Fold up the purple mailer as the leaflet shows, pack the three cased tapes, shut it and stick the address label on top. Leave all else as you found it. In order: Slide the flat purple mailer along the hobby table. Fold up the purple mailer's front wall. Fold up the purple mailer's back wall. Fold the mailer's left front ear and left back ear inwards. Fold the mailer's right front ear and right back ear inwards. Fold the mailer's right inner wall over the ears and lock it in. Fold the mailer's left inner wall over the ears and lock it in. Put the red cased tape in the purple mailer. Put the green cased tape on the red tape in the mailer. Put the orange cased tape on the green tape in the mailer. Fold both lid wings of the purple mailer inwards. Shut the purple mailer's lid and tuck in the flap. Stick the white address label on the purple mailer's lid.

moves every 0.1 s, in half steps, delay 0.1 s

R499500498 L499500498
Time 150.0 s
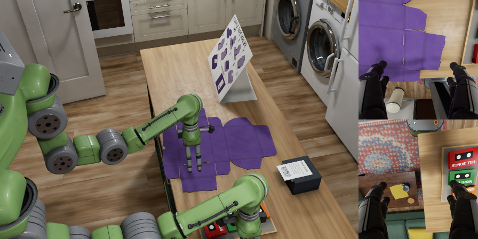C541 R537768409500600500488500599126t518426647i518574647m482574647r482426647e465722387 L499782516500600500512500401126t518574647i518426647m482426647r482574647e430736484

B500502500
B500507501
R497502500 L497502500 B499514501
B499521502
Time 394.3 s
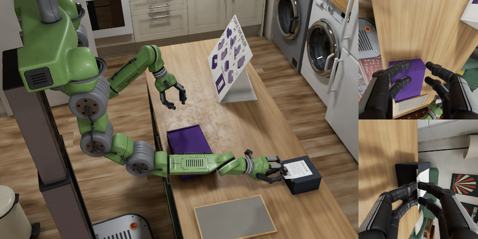C541 R585790498588543520542410509000t518494642i518504642m482505642r482495643e455751478 L485771585540591487589466532029t519523647i518478646m482477646r482523647e396749571

R501476494
R502474496
R508474497
R510476497500498500500
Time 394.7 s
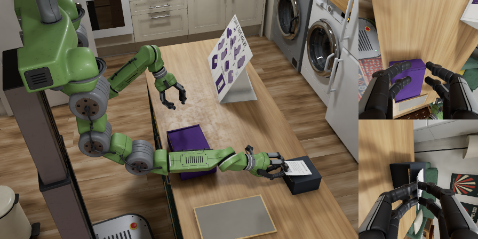C541 R586784498588544520543410509000t518494642i518504642m482505642r482495642e455750478 L485771585540591487589466532029t519523647i518478646m482477646r482523647e396749571

R510472497
R508462497
R504452495
R499454496
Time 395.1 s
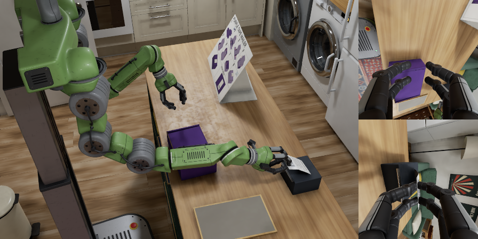C541 R587777498588544520542410510000t518494642i518504642m482505642r482495642e456748478 L485771585539591487589466532029t519523647i518478646m482477646r482523647e396749571

R499460496
R500478497
hold
R502504496
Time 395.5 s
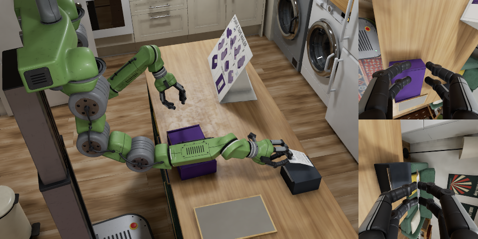C541 R587769498588544520543410510000t518494642i518504642m482505642r482495642e456746478 L485771585540591487589466532029t519523647i518478646m482477646r482523647e396749571

hold
hold
hold
R478502501500506500500 L506502491500500503500
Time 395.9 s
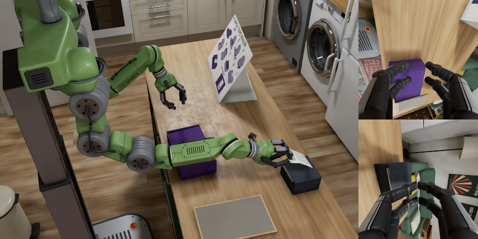C541 R587769498588544520543410510000t518494642i518504642m482505642r482495642e457746478 L485771585540591487589466532029t519523647i518478646m482477646r482523647e396749571

R454500509500510500500 L511500484499500506500r500499500
R433496521500514500500 L512500483498502507500m500501500
R419496529500514500500 L512502483498502507500t500499500i500501500
R418498537 L514502482498502507500t500496499i500505499m500505499r500495498
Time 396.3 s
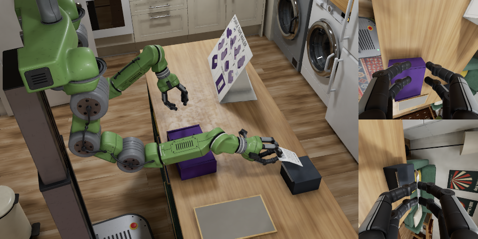C541 R574768503589544512544410506000t518494642i518504642m482505642r482495642e443748480 L488771582535592485590471531029t519522647i518478646m482478646r482522647e400747572

R420502543 L516500478497502510500t500498500i500501500m500501500r500499500
R424506549502496499500 L522500473497500512500t500496499i500505499m500505499r500494499
R430510553500490500500 L529500468495502514500t500491497i500512496m500512496r500487496
R428510551500486500500 L529502468495502514500t500498500i500502500m500502500r500498500
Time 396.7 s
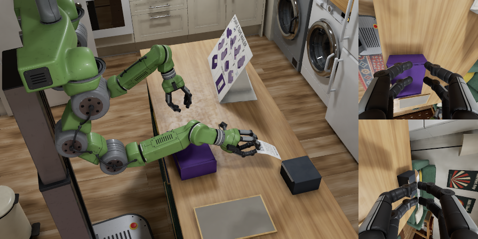C541 R557769514589544514543410507000t518494642i518504642m482505642r482495642e429749478 L492771577527595482593480531017t519517645i518484645m482484645r482515645e408744573

R423510548500486500500 L529502468496502515500t500495499i500507498m500507498r500494498
R417510540500490500500 L528500467496502515500t500504502i500494503m500494503r500507503
R413510531500492500500 L528500467495502514500t500502501i500496502m500496502r500503502
R410510523501492502500 L528500467495502514500r500505502
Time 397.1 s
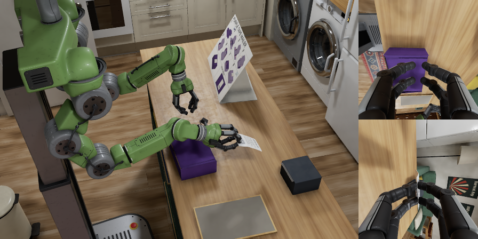C541 R541770524588544519542410510000t518494642i518504642m482505642r482495642e420749474 L497771572517596479595490530014t519516646i518485645m482485645r482515645e416740573

R409512516 L528500467494504515500r500501501
R408514511 L529500468494504515500t500497499i500505498m500505498r500495498
R410514510500498500500 L529502468495502514500t500499500i500502500m500501500r500499500
R410512510500496500500 L524502475497500512500t500496499i500507498m500507498r500492498
